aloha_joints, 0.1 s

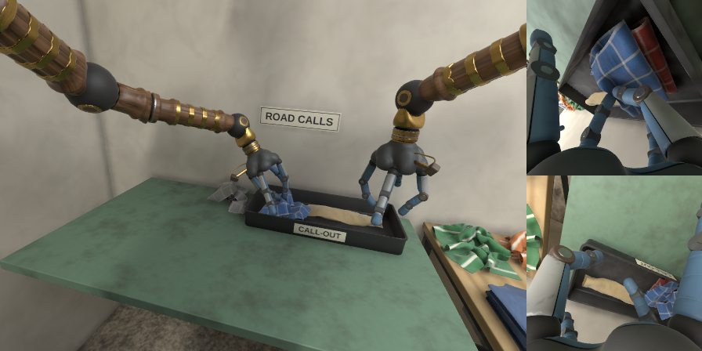R joints 54 93 -120 97 89 -60 -28, 671 -376 169, 0 0 -100, 34 94 0, 58, tips 0 -39 179, 146 0 158, 0 39 179, -146 0 158. L joints 21 60 -88 60 95 -56 -62, 782 -61 90, -1 -59 -81, -1 81 -59, 0, tips 0 10 179, 126 0 173, 0 -9 179, -115 0 177. Torso joints 478. Base. Camera -42 -196 485, 90 22 -36, 26 -96 6
[0.374, 1.048, -1.543, 1.053, 1.664, -0.971, -1.076, 0.00, 0.000, 0.010, 0.179, 0.126, 0.000, 0.173, 0.000, -0.009, 0.179, -0.115, 0.000, 0.177, 0.947, 1.630, -2.090, 1.698, 1.556, -1.044, -0.485, 0.30, 0.000, -0.039, 0.179, 0.146, 0.000, 0.158, 0.000, 0.039, 0.179, -0.146, 0.000, 0.158, 0.478, 0.000, 0.000, 0.000]

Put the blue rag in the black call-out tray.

[0.372, 1.014, -1.513, 1.032, 1.690, -0.955, -1.135, 0.00, 0.000, -0.001, 0.173, 0.129, 0.000, 0.170, 0.000, 0.007, 0.170, -0.116, 0.000, 0.177, 0.947, 1.630, -2.090, 1.698, 1.556, -1.044, -0.485, 0.29, 0.000, -0.038, 0.179, 0.146, 0.000, 0.158, 0.000, 0.038, 0.179, -0.146, 0.000, 0.157, 0.478, 0.000, 0.000, 0.000]
